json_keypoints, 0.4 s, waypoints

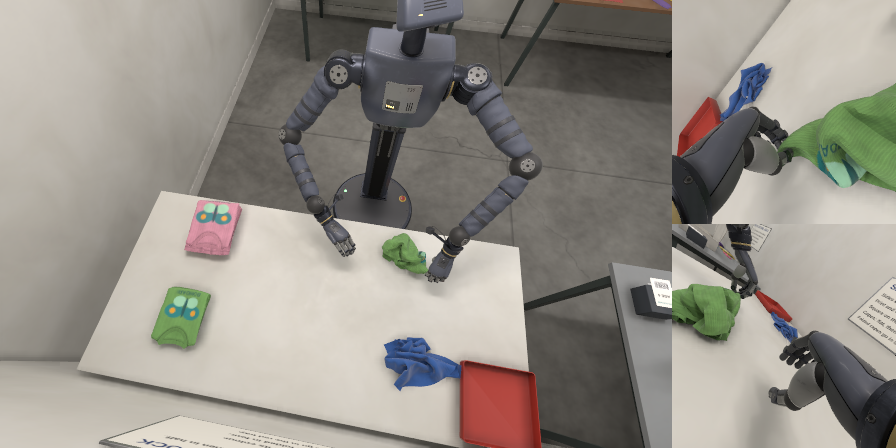R 549 -115 94, 31 35 -88, 58 66 47, 46, tips 15 16 124, 21 77 125, 4 78 125, -13 78 122, -27 81 109. L 594 236 65, -3 2 -100, -93 36 4, 3, tips 16 -40 123, 21 -58 125, 4 -58 124, -13 -54 122, -28 -57 109. Base. Camera 1002 -98 1298, -41 -6 -91, -16 99 1
{"right": {"points": [512.1, -157.8, 199.6, 529.7, -137.4, 78.1, 568.4, -93.3, 109.3], "thumb": [15.1, 16.1, 124.2], "index": [20.9, 77.5, 125.1], "middle": [4.2, 77.7, 125.1], "ring": [-12.7, 78.4, 121.7], "little": [-27.2, 80.6, 109.1]}, "left": {"points": [597.7, 234.3, 185.2, 583.0, 240.3, 65.7, 604.1, 232.1, 64.8], "thumb": [15.8, -40.2, 122.6], "index": [20.7, -58.0, 125.0], "middle": [4.4, -57.7, 124.2], "ring": [-13.0, -54.4, 121.7], "little": [-27.6, -56.5, 109.4]}, "base": [0.0, 0.0, 0.000]}

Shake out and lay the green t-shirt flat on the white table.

{"right": {"points": [513.3, -168.9, 215.5, 532.1, -147.0, 94.4, 570.6, -103.3, 126.5], "thumb": [15.2, 16.0, 124.2], "index": [21.4, 78.3, 125.1], "middle": [4.2, 78.2, 125.1], "ring": [-12.8, 78.6, 121.7], "little": [-27.2, 80.4, 109.1]}, "left": {"points": [594.3, 230.6, 219.7, 583.7, 234.5, 99.8, 602.4, 227.2, 99.6], "thumb": [16.8, -49.2, 119.5], "index": [20.3, -51.5, 122.7], "middle": [4.6, -55.9, 123.5], "ring": [-12.9, -54.0, 121.5], "little": [-27.0, -55.9, 109.4]}}
